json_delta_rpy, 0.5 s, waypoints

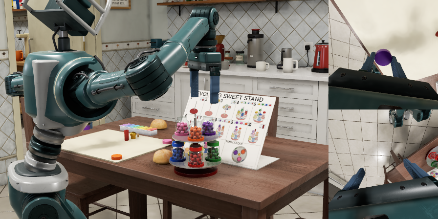R 339 -362 370, -1 0 -100, 0 100 0, 110. L 202 582 111, 0 1 -100, 98 -20 0, 44. Base. Camera -233 -1522 575, 36 92 -18, 93 -37 -2

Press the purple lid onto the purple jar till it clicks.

{"right": {"position": {"x": -0.1, "y": -0.1, "z": -0.1}}, "left": {"position": {"x": 125.4, "y": -147.6, "z": 51.3}, "rotation": {"roll": -0.5, "pitch": -0.4, "yaw": -4.1}, "grip": 0.31}, "base": {"forward": -0.1, "left": 0.1, "turn_left": 0.0}}
